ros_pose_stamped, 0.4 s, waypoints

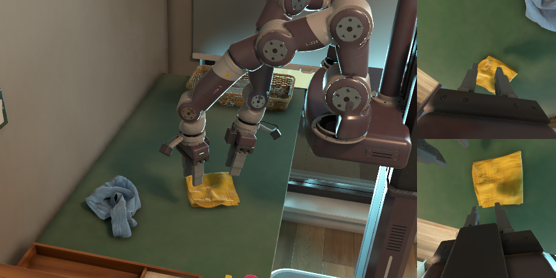R 329 103 890, 20 16 -97, 41 -91 -6, 38. L 424 190 900, -1 -5 -100, 71 -70 2, 39. Base. Camera 127 1312 1744, 19 -83 -53, -97 -24 2
right_pose: {position: {x: 0.3287, y: 0.1032, z: 0.8901}, orientation: {x: -0.970, y: -0.204, z: -0.116, w: 0.057}}
right_gripper: {position: 0.0376}
left_pose: {position: {x: 0.4236, y: 0.1895, z: 0.9005}, orientation: {x: 0.922, y: 0.387, z: -0.016, w: 0.020}}
left_gripper: {position: 0.0387}
base: {forward: 0.0000, left: 0.0000, turn_left: 0.000}

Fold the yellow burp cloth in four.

right_pose: {position: {x: 0.3514, y: 0.0592, z: 0.9007}, orientation: {x: -0.972, y: -0.205, z: -0.104, w: 0.057}}
right_gripper: {position: 0.0406}
left_pose: {position: {x: 0.4513, y: 0.2227, z: 0.9311}, orientation: {x: 0.874, y: 0.485, z: 0.001, w: -0.001}}
left_gripper: {position: 0.0397}
